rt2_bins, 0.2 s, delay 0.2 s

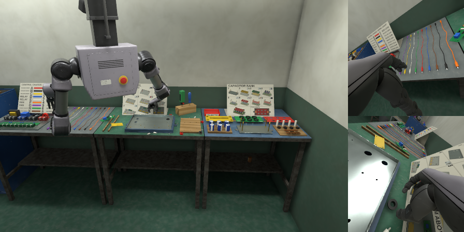R 533 -432 838, 2 4 -100, 63 78 5, 26, tips 15 18 125, 23 74 126, 5 43 74, -11 40 66, -27 38 60. L 460 310 1008, 0 0 -100, -100 0 0, 96, tips 15 12 123, 26 -105 124, 5 -106 125, -16 -106 122, -40 -102 103. Base. Camera -1214 204 1599, 82 -40 -40, -44 -90 -1

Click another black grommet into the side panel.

0 127 129 125 128 128 128 187 128 128 128 128 128 128 128 128 128 128 128 128 128 128 128 128 128 128 128 128 128 0 128 128 128 128 128 128 128 128 128 128 128 128 128 128 128 128 128 128
